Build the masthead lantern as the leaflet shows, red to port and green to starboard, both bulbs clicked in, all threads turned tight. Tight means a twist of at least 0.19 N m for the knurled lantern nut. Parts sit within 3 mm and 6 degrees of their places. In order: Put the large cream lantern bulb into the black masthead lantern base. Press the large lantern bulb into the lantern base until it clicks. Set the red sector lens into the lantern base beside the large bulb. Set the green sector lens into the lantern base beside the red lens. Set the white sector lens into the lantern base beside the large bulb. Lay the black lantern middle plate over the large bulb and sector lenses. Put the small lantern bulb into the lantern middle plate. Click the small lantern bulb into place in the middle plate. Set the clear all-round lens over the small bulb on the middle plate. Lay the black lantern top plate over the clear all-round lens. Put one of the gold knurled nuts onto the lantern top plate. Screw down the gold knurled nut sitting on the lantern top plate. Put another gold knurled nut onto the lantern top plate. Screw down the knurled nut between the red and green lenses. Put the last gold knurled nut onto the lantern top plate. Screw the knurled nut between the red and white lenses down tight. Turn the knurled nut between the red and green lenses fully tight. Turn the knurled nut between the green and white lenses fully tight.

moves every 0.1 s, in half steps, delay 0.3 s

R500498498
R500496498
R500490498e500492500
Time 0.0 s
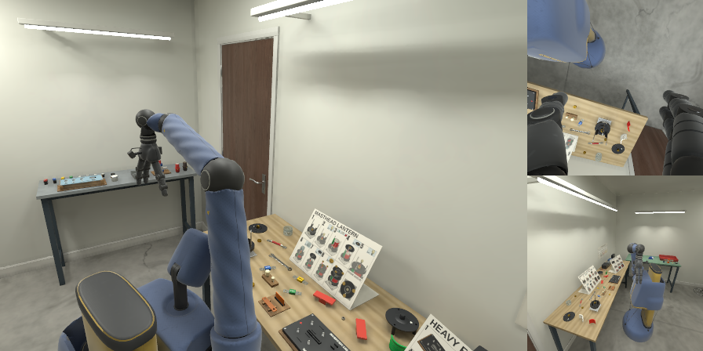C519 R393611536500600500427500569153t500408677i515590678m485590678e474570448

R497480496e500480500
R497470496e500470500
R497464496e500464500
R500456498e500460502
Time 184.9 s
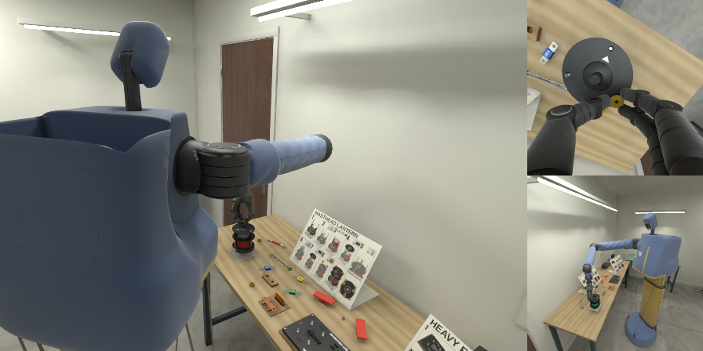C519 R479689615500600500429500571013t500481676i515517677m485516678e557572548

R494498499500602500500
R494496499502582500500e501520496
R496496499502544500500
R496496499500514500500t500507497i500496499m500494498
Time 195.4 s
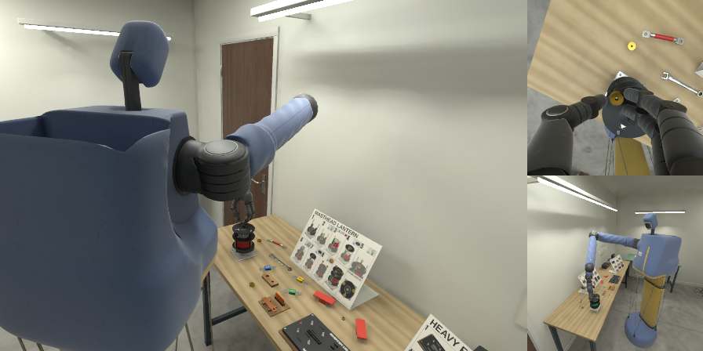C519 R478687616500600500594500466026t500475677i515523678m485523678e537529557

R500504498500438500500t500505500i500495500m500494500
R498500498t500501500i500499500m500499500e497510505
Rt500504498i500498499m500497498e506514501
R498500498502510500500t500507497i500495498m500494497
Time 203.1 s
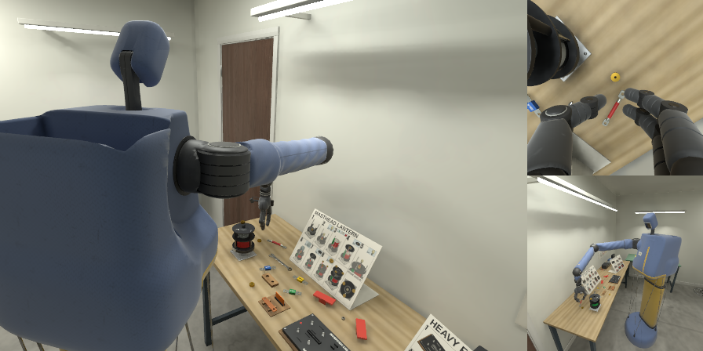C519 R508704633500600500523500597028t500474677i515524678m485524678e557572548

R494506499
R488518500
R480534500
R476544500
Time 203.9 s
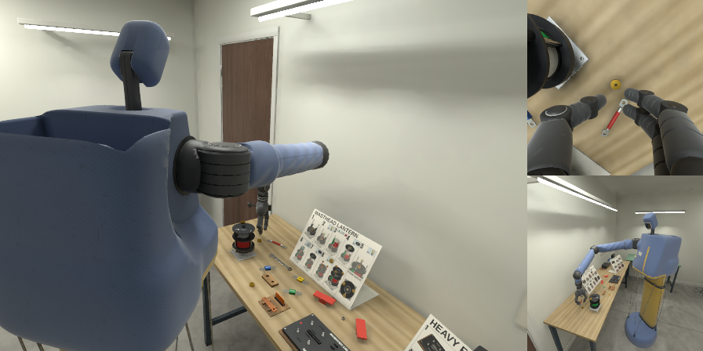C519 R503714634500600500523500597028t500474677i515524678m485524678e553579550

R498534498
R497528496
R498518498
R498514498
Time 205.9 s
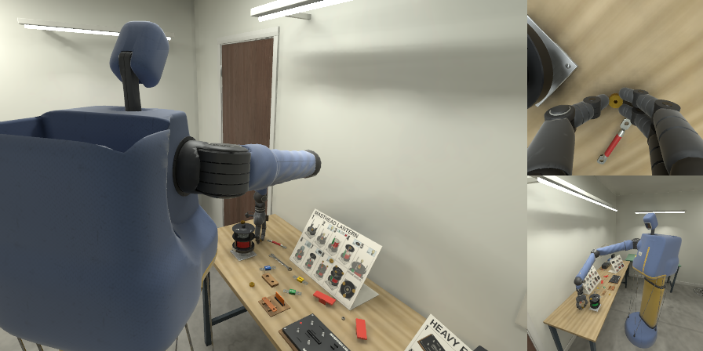C519 R501727634500600500523500597016t500478677i515515678m485517679e548587552

Rt500510497i500494498
hold
hold
R498492498
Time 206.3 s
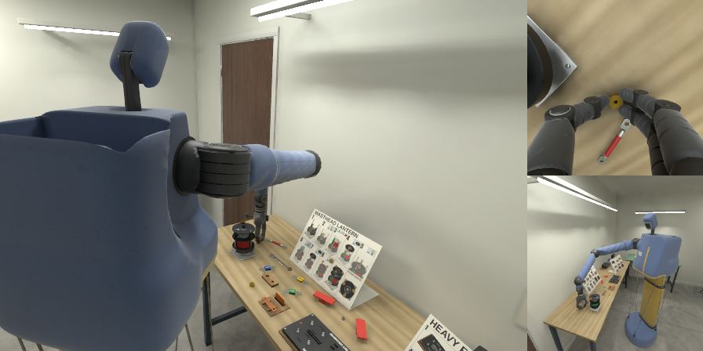C519 R501728634500600500523500597014t500480676i515515677m485516678e548587552

R498484498
R498472498
R497466496e499480506
R498460498
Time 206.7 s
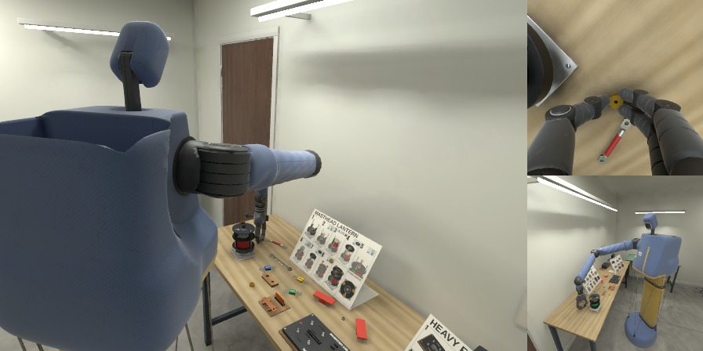C519 R501727634500600500523500597013t500480676i515515677m485516678e548587552

R496460499
R497468496
R498476498
R498484498
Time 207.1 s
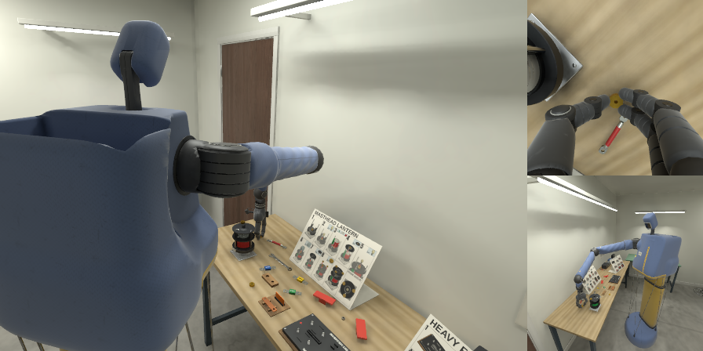C519 R501720634500600501523500597013t500480676i515515677m485516678e550582551

hold
R498496498
hold
R498496498500498498500
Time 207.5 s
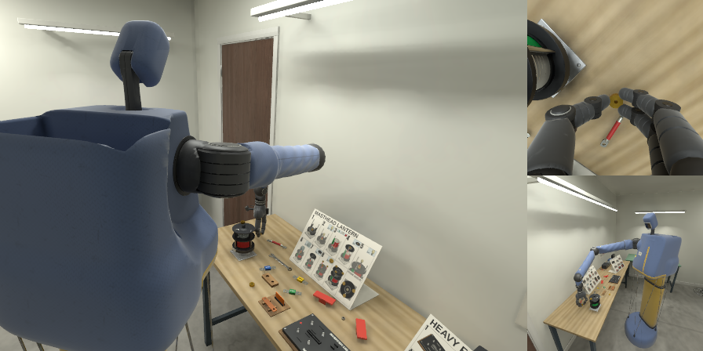C519 R501717634500600500523500597013t500480676i515515677m485516678e551580551

R498488498502490498500
R496478499502480500500
R497466496504466499500
R497458496506452497500e508460500
R497450496507438497500e509448502
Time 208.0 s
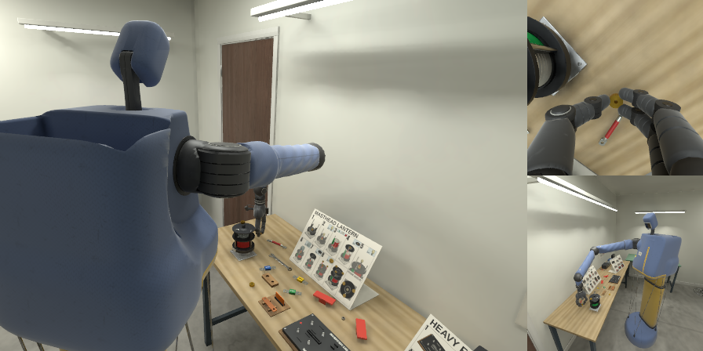C519 R501715634500600501516499599013t500480676i515515677m485516678e552578551

R496446499507426495500e510444498
R495446497509418492500e511442496
R495450495508416490500e508442499
R495450495508416490500e504440497
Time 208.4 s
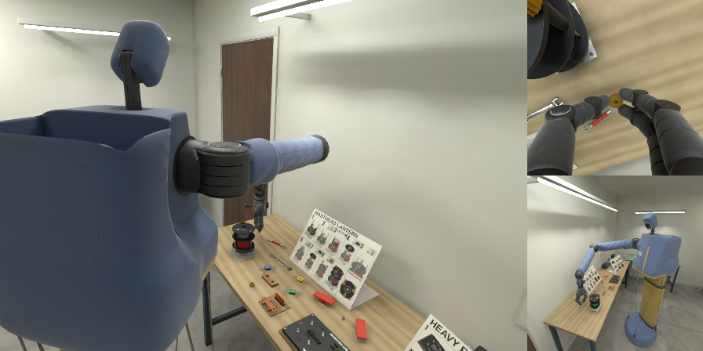C519 R501706634501600506473494596013t500480676i515515677m485516678e555567550

R493454495506416489500
R491454496506416487500
R491456494505414485500e509470492
R490460492505414485500e512474490
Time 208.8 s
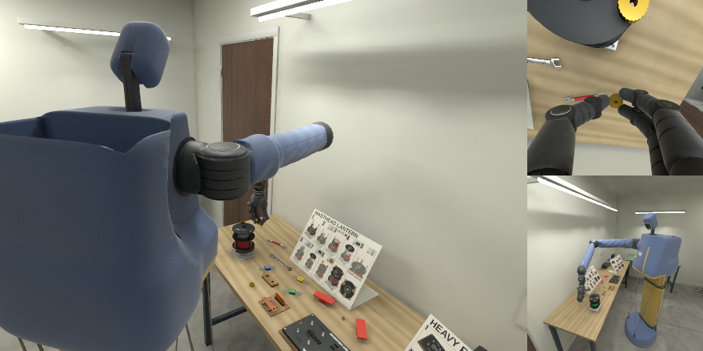C519 R500696634502599513423493563013t500480676i515515677m485516678e557554549

R490462490505416485500e510472490
R488462488505416483500e512486490
R485462486505416481500
R485466485502416479500e507482493
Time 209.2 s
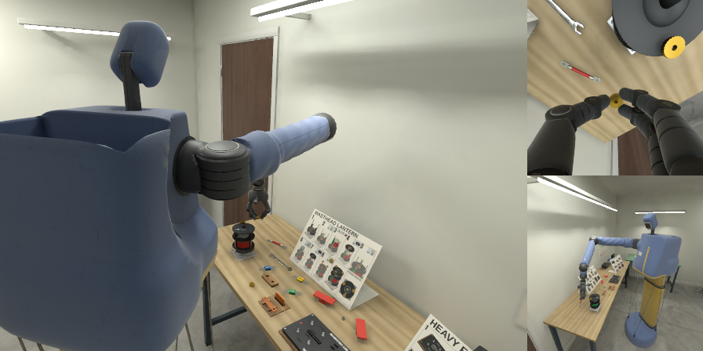C519 R499688633502598519400501507013t500480676i515515677m485516678e558546547

R483468483500416480500e507486493
R480470481500416480500
R482472479498418480500
R481476475496418480500e505492495
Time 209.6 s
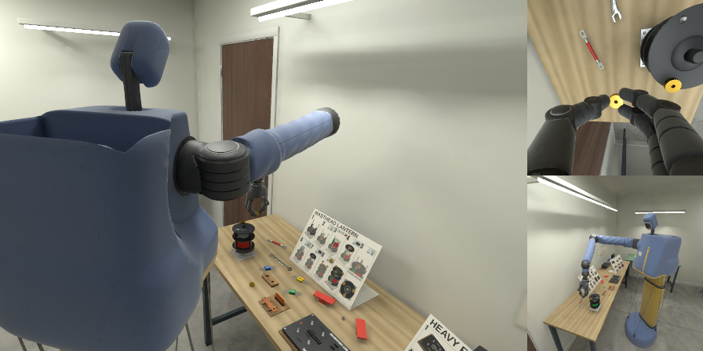C519 R496682630503597523415515449013t500480676i515515678m485516678e561542545

R481478473496416480500
R480482471498416480500
R481482473498416480500e500490498
R478486470496416480500e504502497
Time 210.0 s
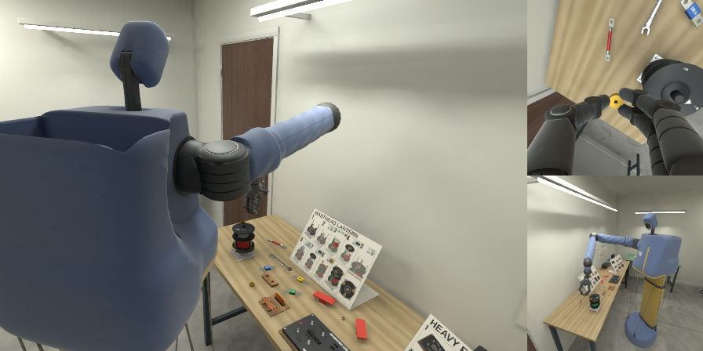C519 R493677625502597523462522410013t500480676i515515678m485516678e561538544

R480488469494416481500e494488501
R478488468492416481500e491484504
R478490468492416481500e496500503
R475494466490416481500e495500505
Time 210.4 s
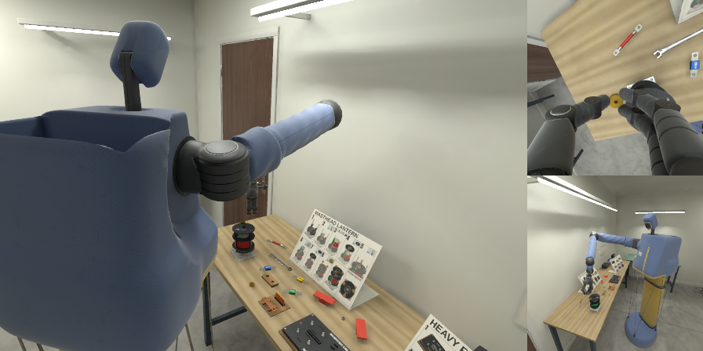C519 R489674620502597522523521405013t500480676i515515678m485516678e560534543

R477496466491416483500e483488509
R475496466489414486500e493500505
R475500464487414486500e493512507
R477502464488416488500e489500508
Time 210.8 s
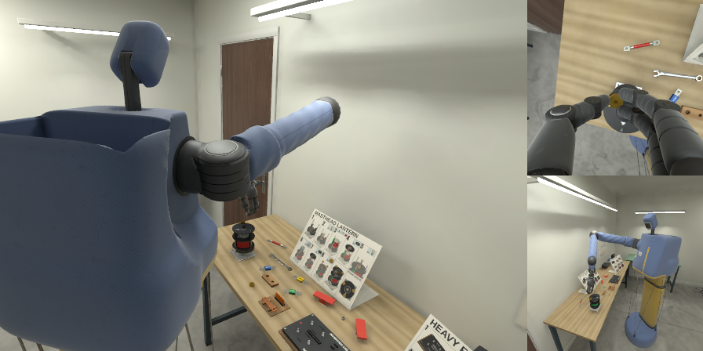C519 R485673613502598518575510435013t500480676i515515678m485516678e558531544

R475504464488416490500
R473508462488416492500
R471510463489418494500
R473512464489426496500
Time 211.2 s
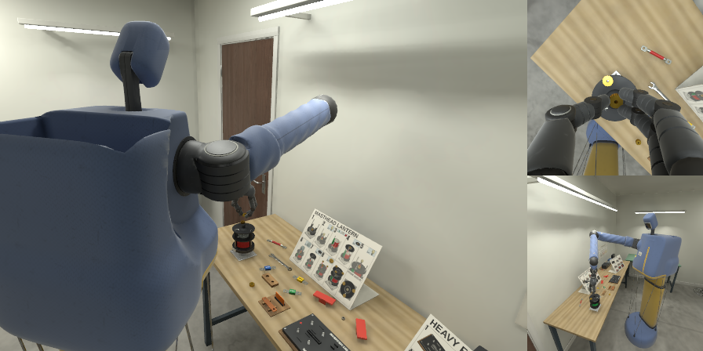C519 R480674606501599511599500490013t500480676i515515678m485516678e555530546

R477516466489436496500e474490515
R478516470491448498500
R481514475494458499500
R484510479496468501500
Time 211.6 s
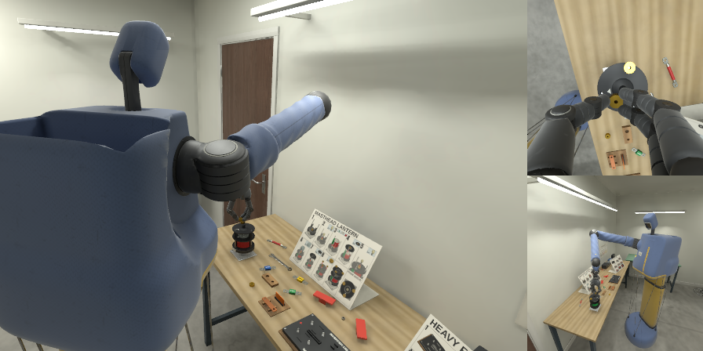C519 R475677598501600503591498542013t500480676i515515678m485516678e549527549

R487508484496478501500
R492504491498488500500
hold
hold
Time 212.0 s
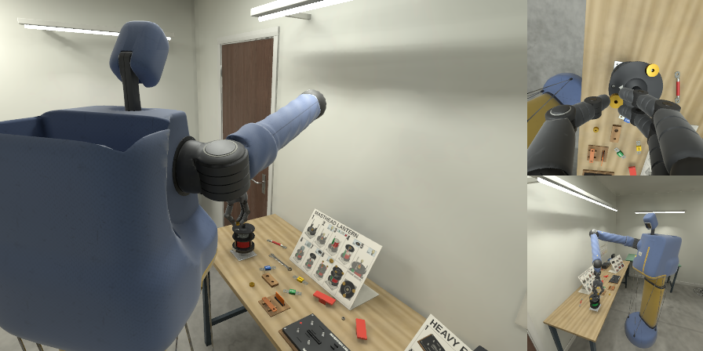C519 R472680594500600500577500564013t500480676i515515678m485516678e546527551

hold
R492502501
R487508508
R484516511
R486520513
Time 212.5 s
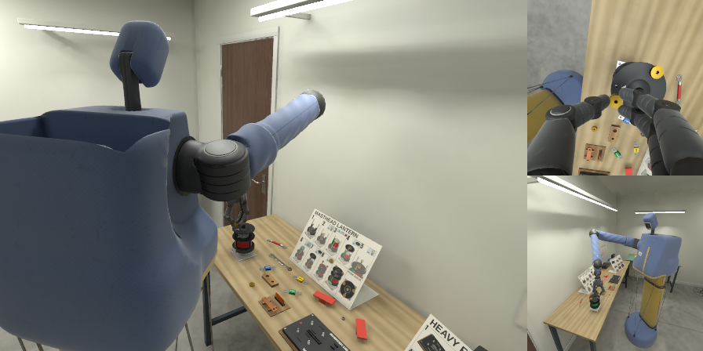C519 R472681594500600500576500565013t500480676i515515678m485516678e546527552

R491518506
R496514501
R498512498
R498510498502504500500
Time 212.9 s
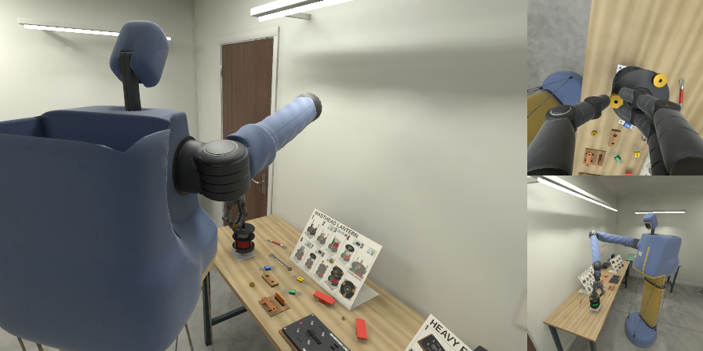C519 R469685597500600500576500565013t500480676i515515678m485516678e543531554

R496506499502526500500
R496500501500552500500i500493497m500493498
R498498500500566500500e514524497
R498498500500568500500
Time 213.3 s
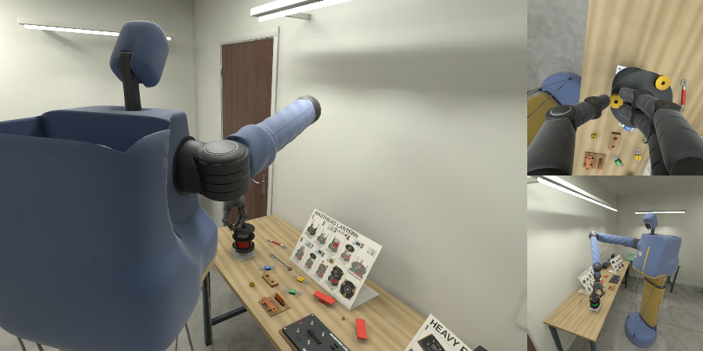C519 R469688597500600500580499559013t500481676i515515678m485517678e543533555

R500498500500568500500
R502498498500568502500
R501498496502568502500
R499498494502568500500e513526495
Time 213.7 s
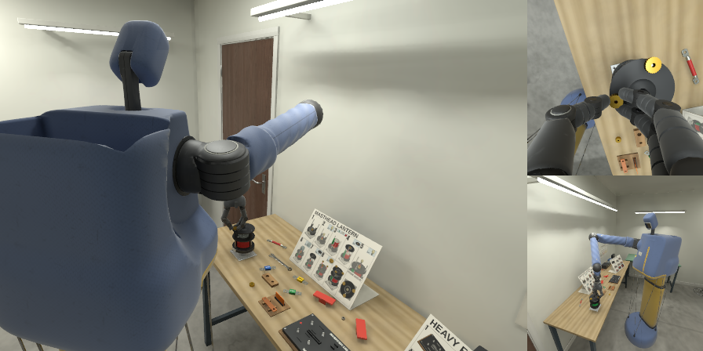C519 R470688597500600500599500515013t500480676i515515677m485516678e546538554

R497498494500568500500
R495498495500566500500
R495498495500566500500
R493498497500568500500e506524499
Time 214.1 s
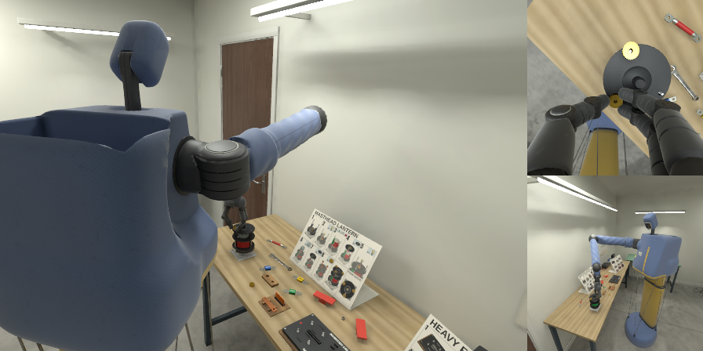C519 R470688597500600500594500467013t500480677i515515677m485515678e550543553

R496498499500568500500
R496498499500568500500
R497498496500568500500
R499498496500570502500e511522494
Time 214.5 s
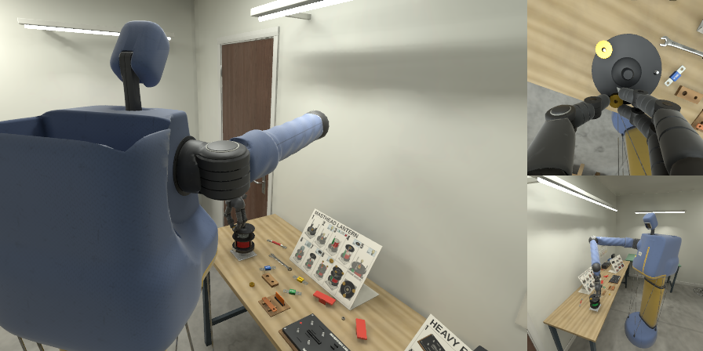C519 R470688597500600500568500427013t500480677i515515677m485515678e552547552

R499500494500580502500
R499500494500594500500
R497500494500602500500
R497500494500604500500i500496499m500495498e511536494
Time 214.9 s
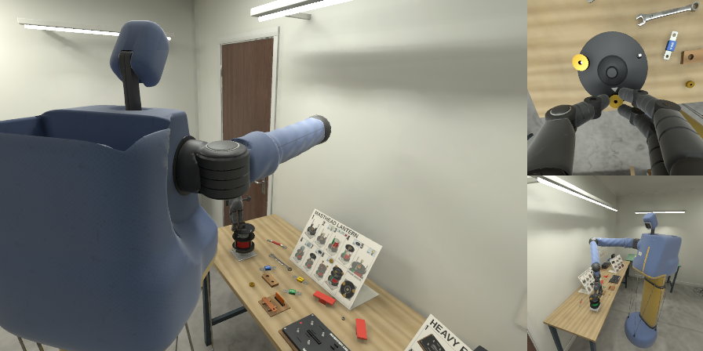C519 R470688597499600501522501403013t500480677i515514677m485515678e555552550

R497500494500604502500
R497500494500604500500
R497500494500604500500e504530497
R497502494500604500500
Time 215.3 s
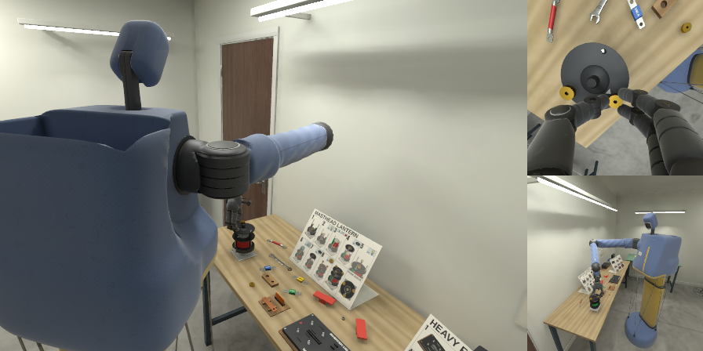C519 R470688597500600501451501413013t500479677i515514677m485515678e557559549

R497500494500602502500
R497500494500600502500e509530492
R495500495500598502500
R495500495500598500500
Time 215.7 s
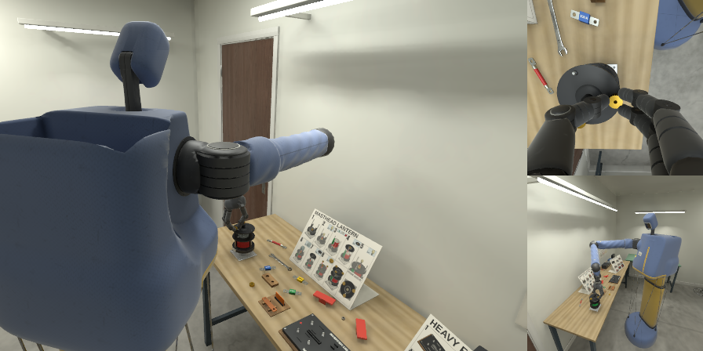C519 R470688597500600501405501469013t500479677i515514677m485515678e559565548

R495500495500600500500e500528498
R495500495500600500500
R493500495500598502500
R495500497500598502500e501526496
